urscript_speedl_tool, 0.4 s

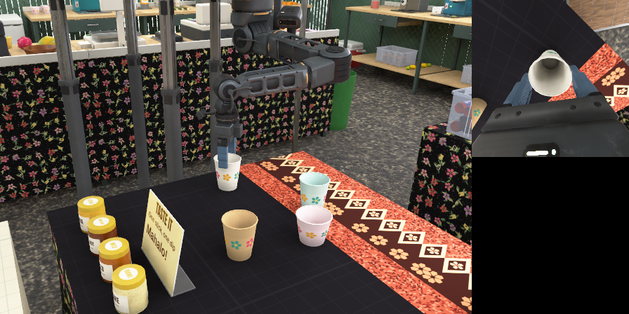R -22 558 1233, 1 100 0, 27 0 96, 75. Camera 658, 0 41 91, 100 -1 0

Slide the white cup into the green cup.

speedl(in_tool([-0.117, -0.024, -0.116, 0.00, 0.00, 0.06]), a=5)
rq_move(54)
